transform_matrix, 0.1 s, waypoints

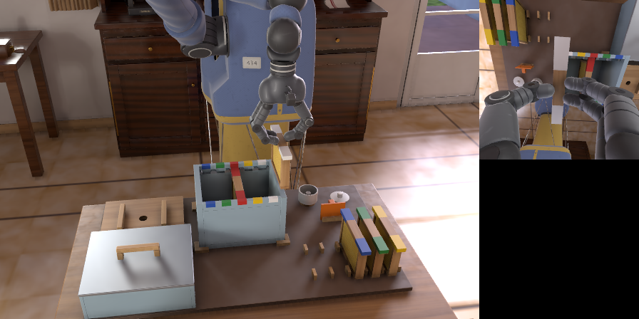R 768 -64 296, 2 1 -100, 1 -100 -1, 15, tips 0 -19 159, 15 18 160, -15 18 160. Base. Camera 1802 -282 893, -84 9 -53, 11 99 -1
matrix: 1.000 0.008 0.023 0.768 0.008 -1.000 0.007 -0.064 0.023 -0.007 -1.000 0.296; gripper: 0.015; thumb: 0.000 -0.019 0.159; index: 0.015 0.018 0.160; middle: -0.015 0.018 0.160
base: 0.000 0.000 0.000

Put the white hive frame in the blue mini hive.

matrix: 1.000 0.009 0.009 0.751 0.009 -1.000 0.003 -0.077 0.009 -0.003 -1.000 0.291; gripper: 0.000; thumb: 0.000 -0.016 0.157; index: 0.015 0.016 0.160; middle: -0.015 0.016 0.160
